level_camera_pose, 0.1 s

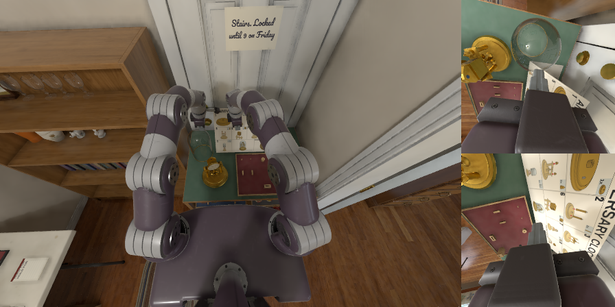R 30 652 582, 9 99 12, -4 -12 99, 0. L -170 645 576, -9 99 12, -2 -13 99, 0. Base. Camera 907, -1 85 53, 100 2 0
R507663395509599512496488599000 L458661394491599512498487599000 B500500500

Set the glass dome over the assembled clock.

R508663395508599512496488599000 L458661393491599513498487599000 B499531501
